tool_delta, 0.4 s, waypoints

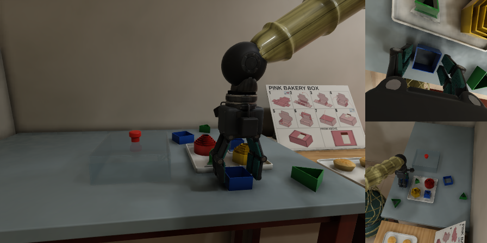R 124 200 402, 1 100 0, 99 -1 13, 70. Camera 233, 0 21 98, 100 -1 0

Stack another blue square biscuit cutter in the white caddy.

R501500497500500500480
